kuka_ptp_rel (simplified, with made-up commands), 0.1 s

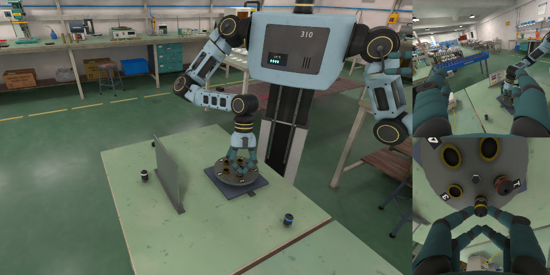R joints 27 34 -66 123 -152 88 133, 347 -54 89, 23 14 -96, -48 88 1, 18, tips 19 -18 131, 19 17 131, -19 7 127, -19 -6 127. L joints -1 22 61 135 -57 99 -128, 309 289 476, 49 -87 -7, -87 -47 -16, 112, tips 19 66 131, 19 -66 131, -19 -66 131, -19 66 131. Torso joints 793. Base. Camera 975 134 596, -76 -40 -51, -47 88 2

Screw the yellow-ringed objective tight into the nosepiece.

R: PTP_REL {A1 0.71, A2 0.62, A3 -0.33, A4 0.06, A5 1.40, A6 -1.02, A7 -3.23}
R: GRIP(4.5)
R: SET_thumb({thumb_x 0.0, thumb_y -4.5, thumb_z 1.5})
R: SET_index({index_x 0.0, index_y 6.5, index_z 2.5})
R: SET_middle({middle_x 0.0, middle_y 2.5, middle_z 1.0})
R: SET_ring({ring_x 0.0, ring_y -2.5, ring_z 1.0})
